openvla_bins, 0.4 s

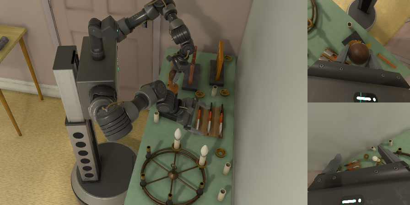R 216 76 1359, 81 39 44, -28 91 -30, 110. L 109 -146 1754, -31 70 65, -26 -72 65, 54. Base. Camera 1467, 1 -68 -73

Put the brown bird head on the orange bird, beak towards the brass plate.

128 128 128 128 128 128 255 131 135 123 127 129 129 94 128 128 128
